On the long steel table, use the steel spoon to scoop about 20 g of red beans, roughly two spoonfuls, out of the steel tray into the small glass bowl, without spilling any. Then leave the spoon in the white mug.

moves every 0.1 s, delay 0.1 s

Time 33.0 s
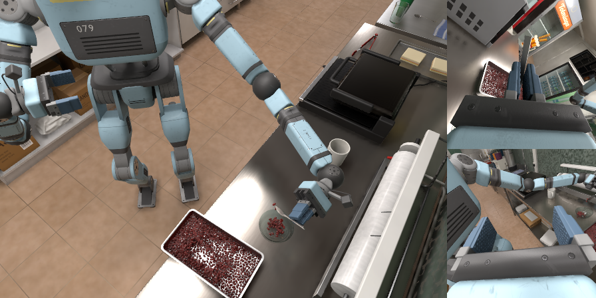C554 R404629397590507543542505410094e313700422 L549691332433504426442436550009e539680457

R500485500e499483503 L500485500e498481498
R500491500e499488504 L500491500e498486498
hold
hold
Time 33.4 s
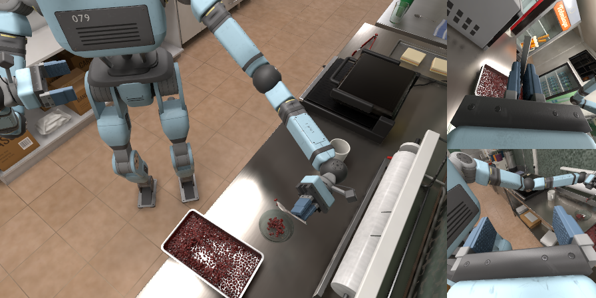C554 R404622397590507543542505410094e313693423 L549685332433504426442436550009e539672456

hold
hold
hold
L507500507500499499500
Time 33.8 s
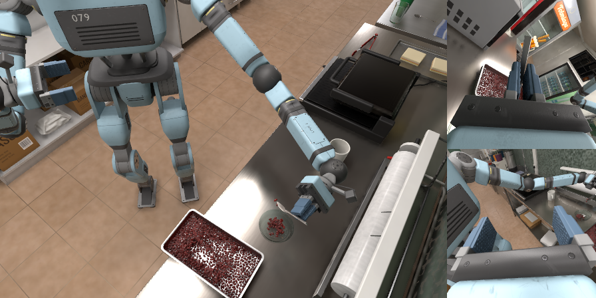C554 R404622397590507543542505410094e313693423 L549685332433504426442436550009e539672456

R500500500 L516501514500497497500
L526502523499495495500
L533503529499493494500
L536503532499492493500
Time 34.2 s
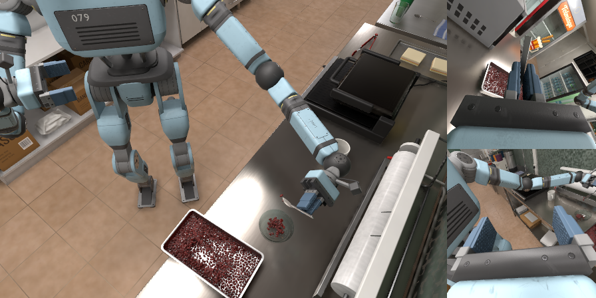C554 R404622397590507543542505410094e313693423 L556686337437507423436439547009e543674463

L537503533499492493500
L537504534499492493500
L536504534499492492500
L536504535498492492500
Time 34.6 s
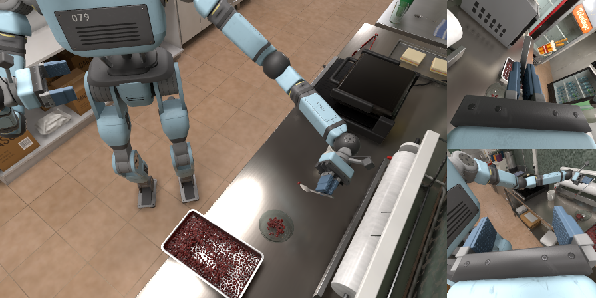C554 R404622397590507543542505410094e313693423 L573687352448512416425447539009e551674480

L535505536498491492500
L533505537498490492500
L532505539498490491500
L530506540498489490500
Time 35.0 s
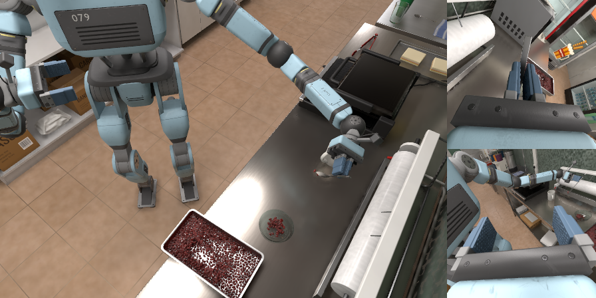C554 R404622397590507543542505410094e313693423 L589689368462515409414459529009e555674496

L528506541498489490500
L526506543497488490500
L524507544496488489500
L522508544496487489500e485515537
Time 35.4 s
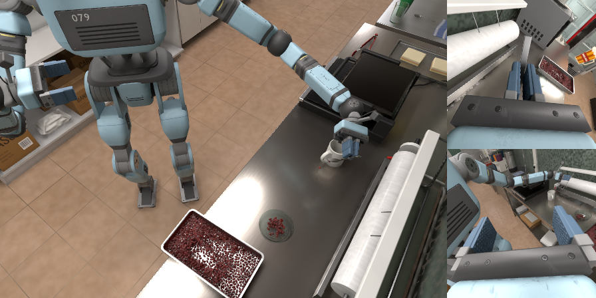C554 R404622397590507543542505410094e313693423 L602692387481517403404474514009e556675515

L521508544497487489500e481517534
L519509543497488489500e479517530
L518508540496488490500
L514507531497490492500
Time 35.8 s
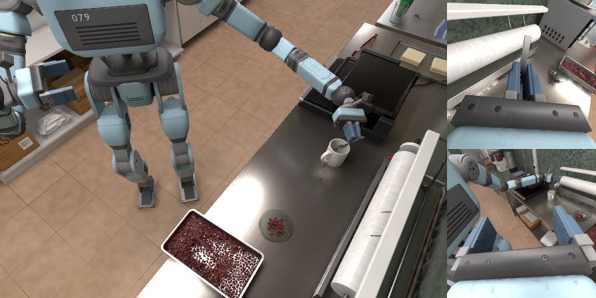C554 R404622397590507543542505410094e313693423 L611695407503513401400491496009e549681531

L510505521498493495500
L505503510
L501502503500499499500
hold
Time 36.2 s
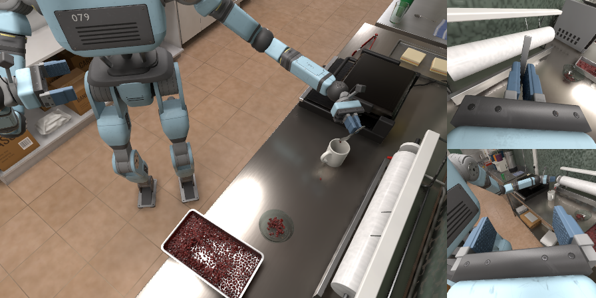C554 R404622397590507543542505410094e313693423 L616698417515509401401499485009e542686537

hold
hold
hold
L500500499
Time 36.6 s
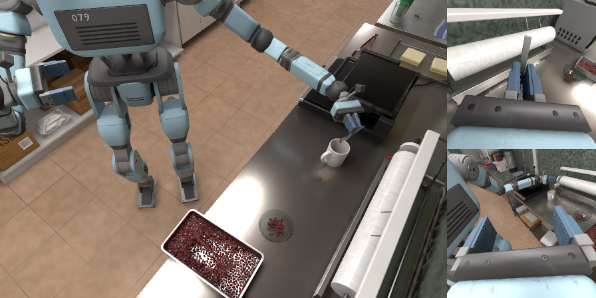C554 R404622397590507543542505410094e313693423 L616698417515509402401500485009e542686537

hold
L500499499
hold
hold
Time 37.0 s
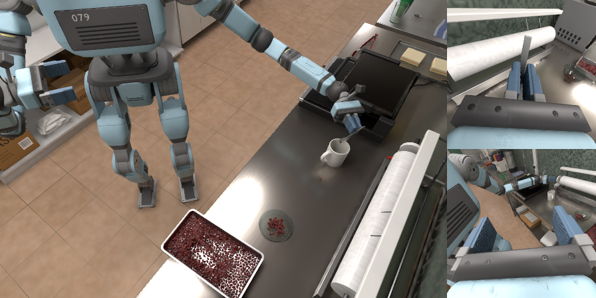C554 R404622397590507543542505410094e313693423 L616698417515509402401500485009e542686537

hold
L499509503498500500500
L498518507496500500500
L497523509495500499500
L498525509495500499500
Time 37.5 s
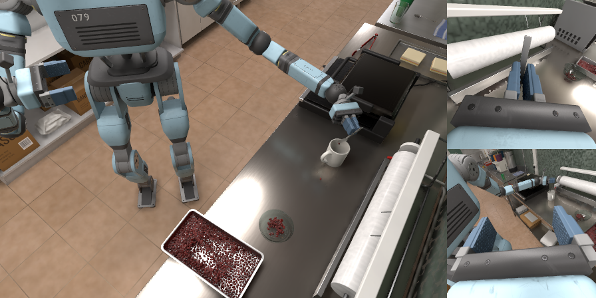C554 R404622397590507543542505410094e313693423 L616701418515506401401500485009e539690535

L498524507495500500500
L498521505497500500500
L499517503
L500516502499500500500
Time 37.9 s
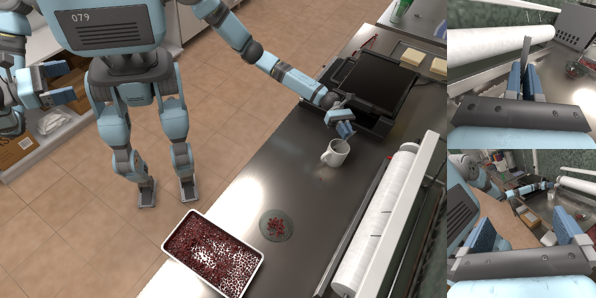C554 R404622397590507543542505410094e313693423 L615712422515499401401500485009e531698530

L500516501
L500517501
L500515501
L500513500
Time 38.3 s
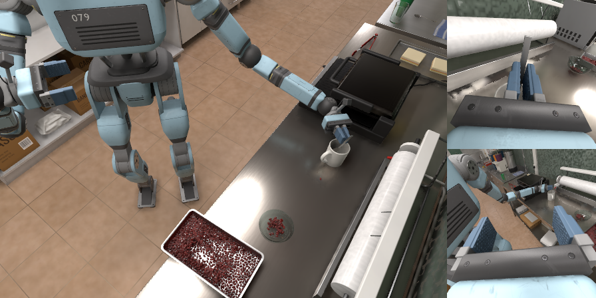C554 R404622397590507543542505410094e313693423 L615719422515498401401499485009e529700526

L500508500
hold
hold
hold
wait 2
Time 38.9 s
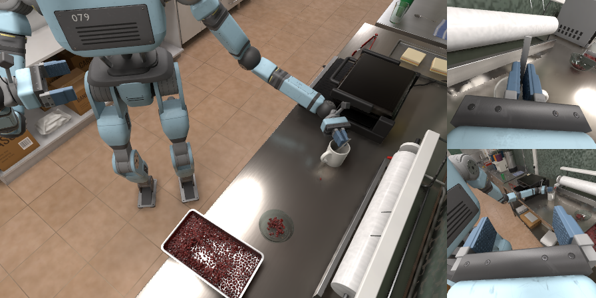C554 R404622397590507543542505410094e313693423 L615723423515498401401499485009e528700524

L500500501
hold
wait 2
L500500500500500499510
hold
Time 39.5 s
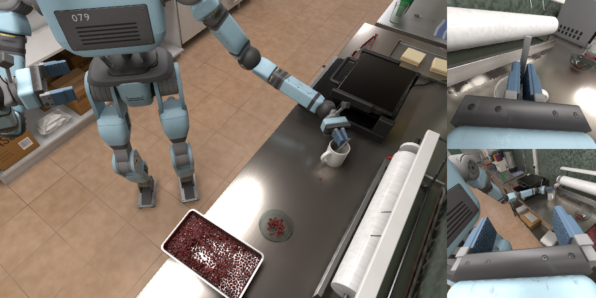C554 R404622397590507543542505410094e313693423 L615723423515498401401500485009e528700525

hold
hold
L500495502
L499487505
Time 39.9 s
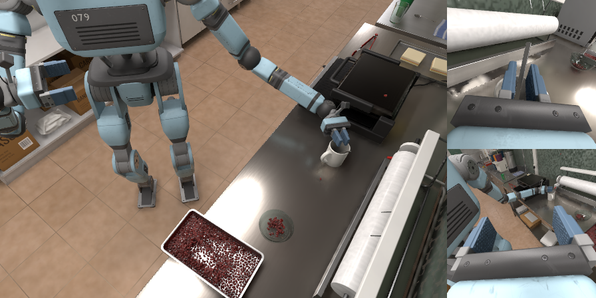C554 R404622397590507543542505410094e313693423 L615723423515498401401500485019e528700525

L496481506502498502515
L491479505504496504500
L487482502506493505500
L484488497508491506500
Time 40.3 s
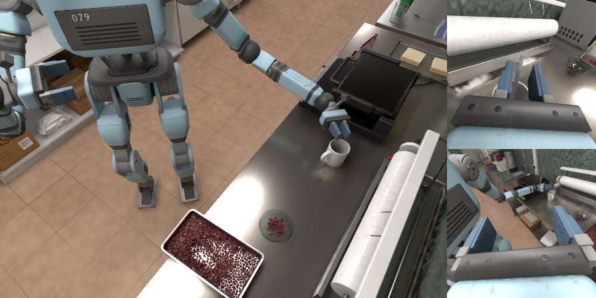C554 R404622397590507543542505410094e313693423 L612715425519503402402497480034e528698533

L483493494509490507500
L483494494509490507500
L483494494508490507500
L484495494507491506500
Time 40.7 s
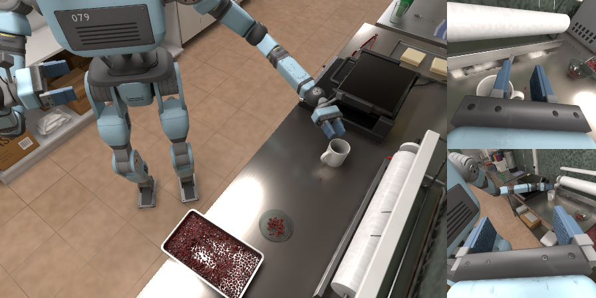C554 R404622397590507543542505410094e313693423 L605711423533519408407491465034e537686549

L488498496506493505500
L495500499
hold
hold
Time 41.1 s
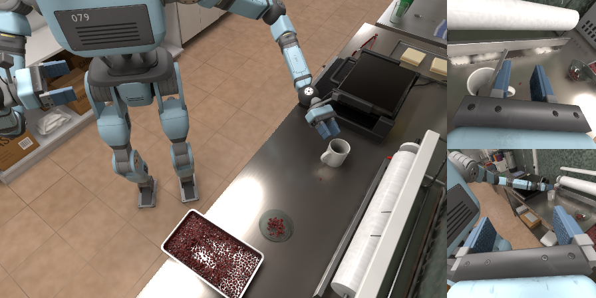C554 R404622397590507543542505410094e313693423 L600710422539527412411488456034e553663552

hold
hold
L497501495503506499500
L494502492505513499500
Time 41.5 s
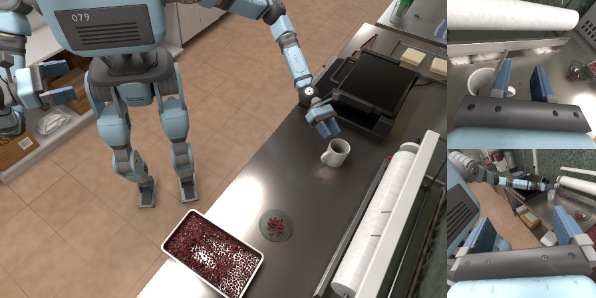C554 R404622397590507543542505410094e313693423 L600710421538528412410489458034e553664552

L494503490506516499500
L493503490506517499500
L493503490506517499500
L492504489507516499500
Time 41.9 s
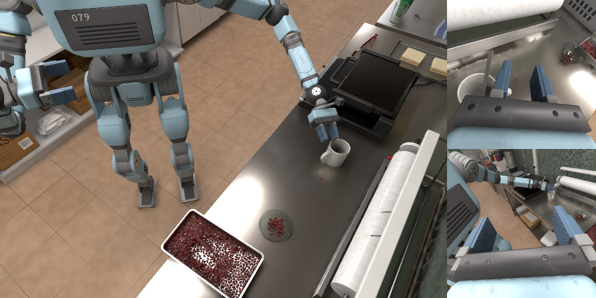C554 R404622397590507543542505410094e313693423 L597712417516535408402493480034e556662549

L493505488509515499500
L494506488511514499500
L495507488513512498500
L496508487515510498500
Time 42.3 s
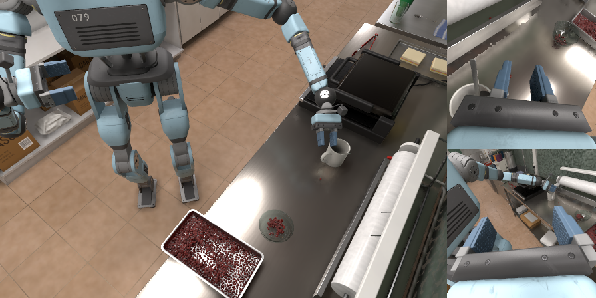C554 R404622397590507543542505410094e313693423 L594714412497549413400497502034e562656541

L498509487516508498500
L500510489517506498500e515474468
L501510490517503497500e508489473
L501511490517502496500e504498475
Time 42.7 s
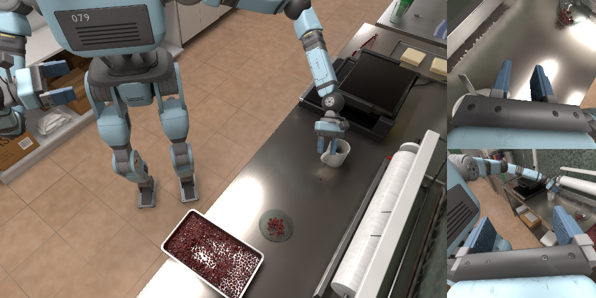C554 R404622397590507543542505410094e313693423 L593718406490569428401498512034e570643526

L501511490518502496500
L502512490518502497500
L502514490518502497500
L502517490517502497500
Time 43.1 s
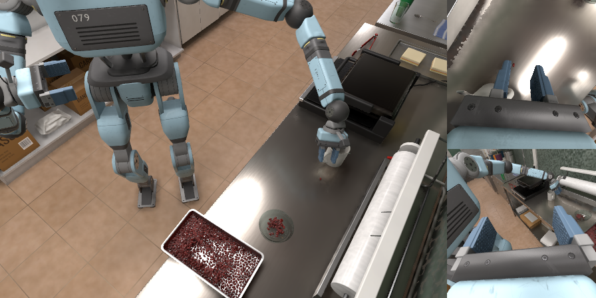C554 R404622397590507543542505410094e313693423 L594724402492586450401500515034e571645515

L503525492515502497500
L503532494513503497500
L503532497509503498500
L503526499505502500500
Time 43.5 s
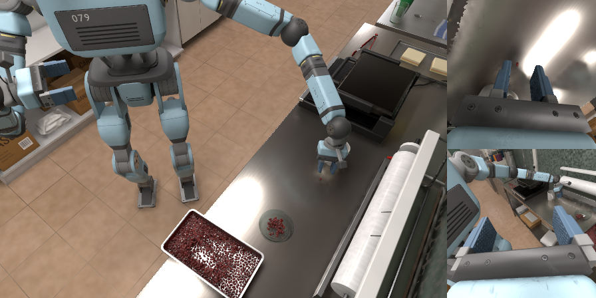C554 R404622397590507543542505410094e313693423 L595735399495595470402500519034e567656502

L502515501
hold
hold
hold
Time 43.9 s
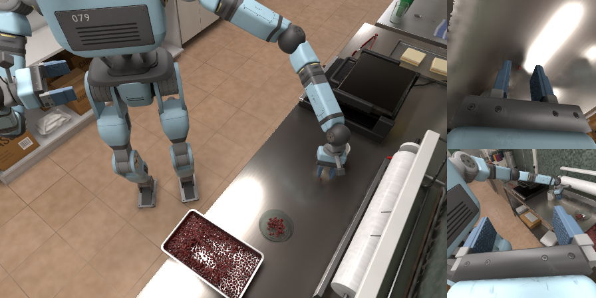C554 R404622397590507543542505410094e313693423 L596741399494596473402500520034e564660497

L499511499500500499488
L499522499
L498524499
L500520500
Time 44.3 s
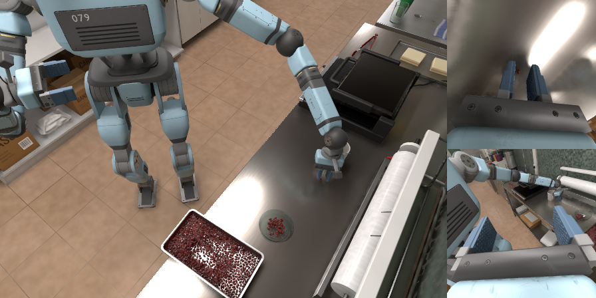C554 R404622397590507543542505410094e313693423 L596747399495596473402500520022e563663496

L500516501
L500512500
L499507500
L500502500
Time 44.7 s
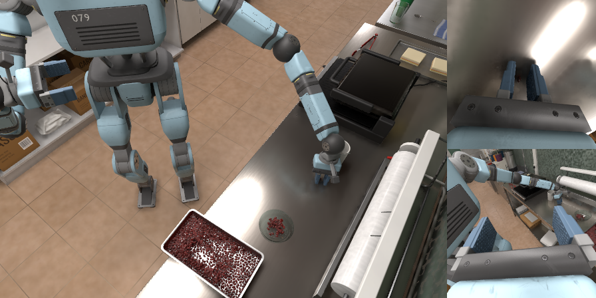C554 R404622397590507543542505410094e313693423 L596754398495596473402500521022e560667493

hold
L500500500500500500485
hold
hold
hold
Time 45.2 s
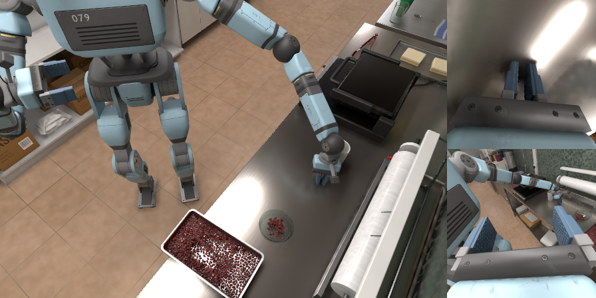C554 R404622397590507543542505410094e313693423 L596754399495596473402500520004e560667493

L500498500
L499488499
L497476498
L494463496
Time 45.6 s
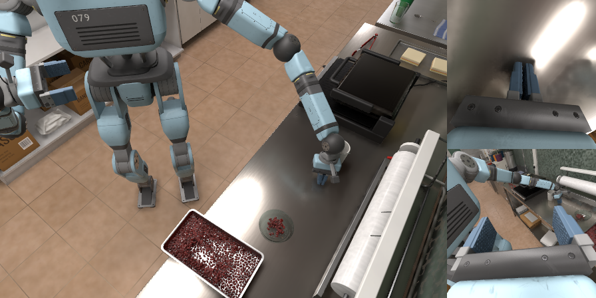C554 R404622397590507543542505410094e313693423 L595752398495596473402500520004e560666494

L490457493500499500500
L482463483499496500500
L474474472498494501500
L469486465497493501500
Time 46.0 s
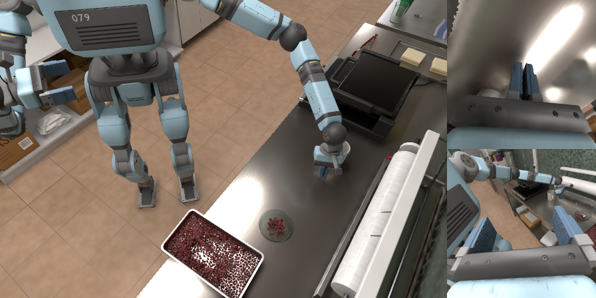C554 R404622397590507543542505410094e313693423 L590735394496596472402501518004e565658497

L468495462497492500500
L467499462498491500500
L467499462497491500500
L467499462497491500500
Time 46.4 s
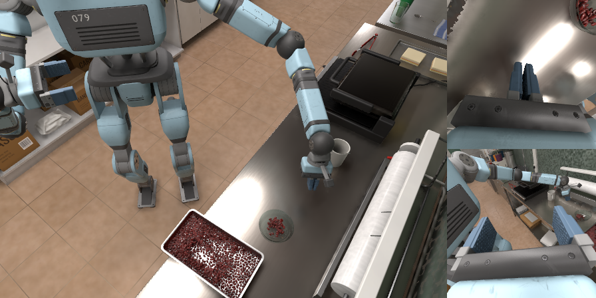C554 R404622397590507543542505410094e313693423 L576731378499595468400501505004e561662488

L467499462497492500500
L467499462497492500500
L467499463497491500500
L467499463497491499500
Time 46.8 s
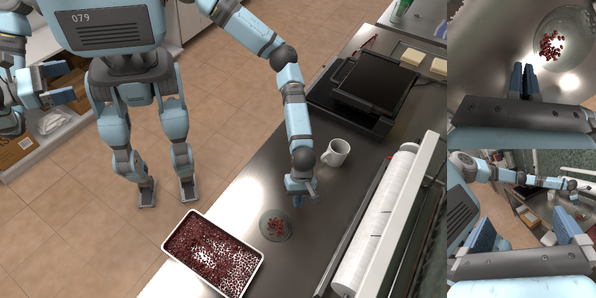C554 R404622397590507543542505410094e313693423 L561731361503593464400501492004e554668476

L468500464497492499500
L474508471498493500500
L481517479498495500500
L490524488
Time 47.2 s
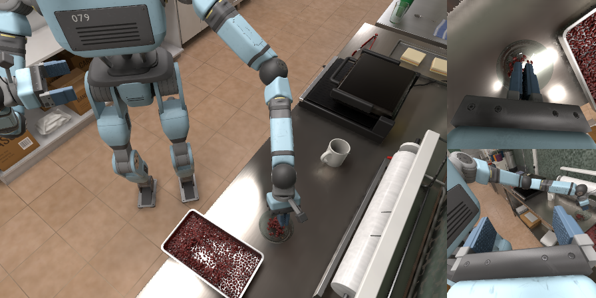C554 R404622397590507543542505410094e313693423 L548732346509592461402500479004e544672462

L497527496
L500527500
L500523501
L500513501
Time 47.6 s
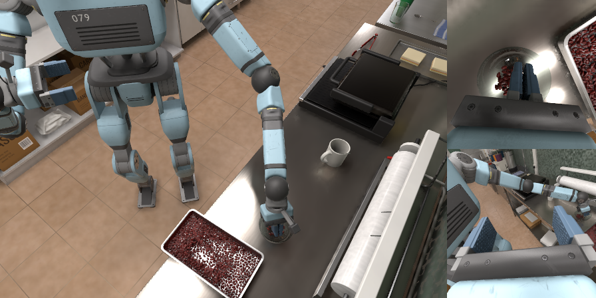C554 R404622397590507543542505410094e313693423 L545743343509591461403500477004e537676458

hold
hold
hold
hold
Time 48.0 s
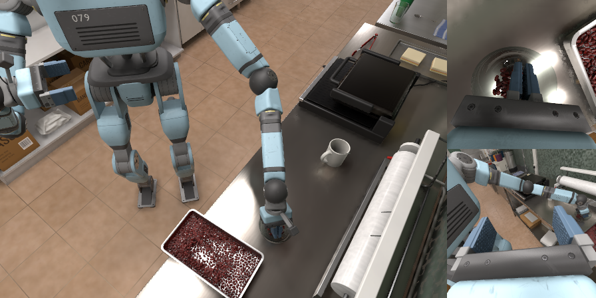C554 R404622397590507543542505410094e313693423 L545747343509591460403500478004e536677457

hold
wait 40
L500500500500499500514
hold
hold
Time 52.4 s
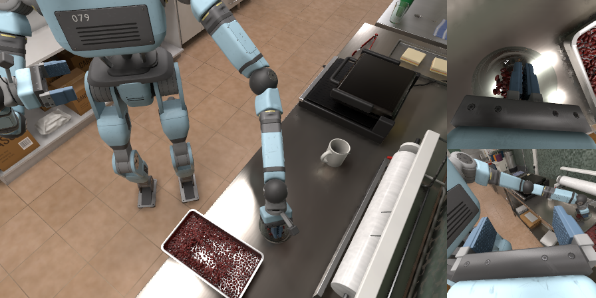C554 R404622397590507543542505410094e313693423 L545747343510591460403500477012e536677457

hold
L500498500
L500489500
L500478500500500500540e506496505
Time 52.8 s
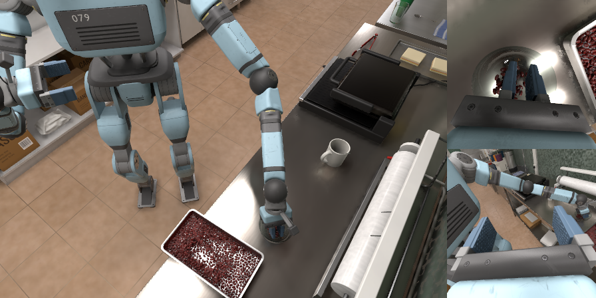C554 R404622397590507543542505410094e313693423 L545746343510591461403500477018e536677457

L499468502499500500540
L496463507499500500540
L492463518497499499536
L487467529495498499500
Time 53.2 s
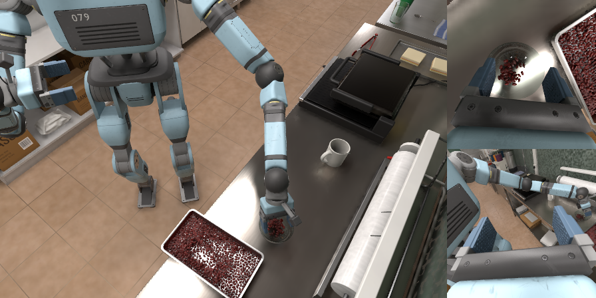C554 R404622397590507543542505410094e313693423 L544731345510591459403500476088e542674462

L485470535494497499500
L484471537494497498500
L483472538494497498500
L483474536494497499500
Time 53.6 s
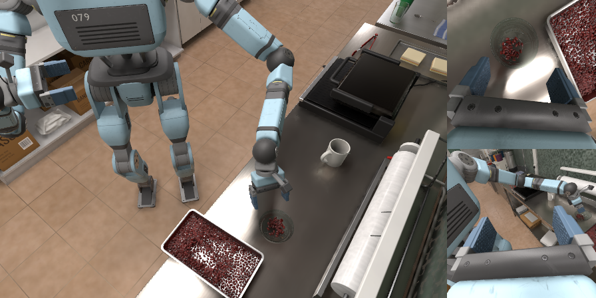C554 R404622397590507543542505410094e313693423 L537717361515586451404501472094e553671478

L486479529495497499500
L491485521496498499500
L495493511
hold
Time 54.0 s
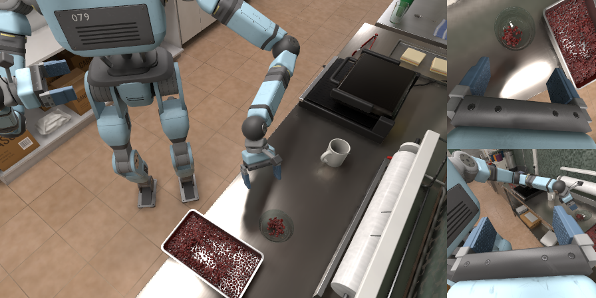C554 R404622397590507543542505410094e313693423 L532708373518582445405500469094e559667491

L500501500
hold
hold
hold
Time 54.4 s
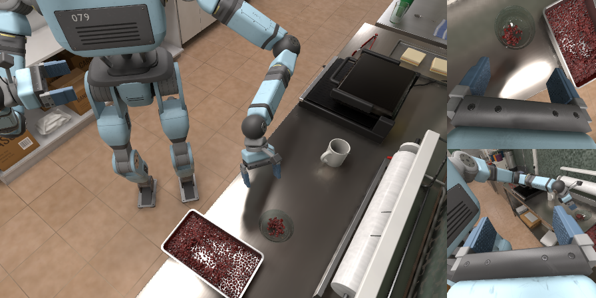C554 R404622397590507543542505410094e313693423 L532708373518582446405500469094e559666491

hold
hold
hold
hold
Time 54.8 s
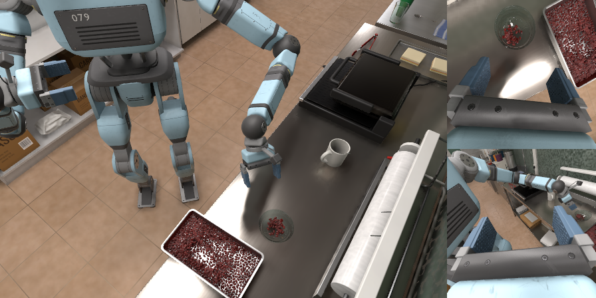C554 R404622397590507543542505410094e313693423 L532708373518582446405500469094e559666491

hold
hold
hold
hold
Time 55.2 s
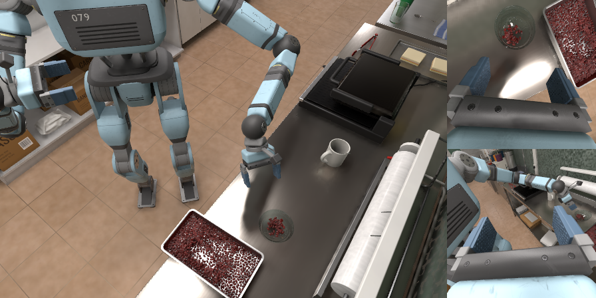C554 R404622397590507543542505410094e313693423 L532708373518582446405500469094e559666491

done
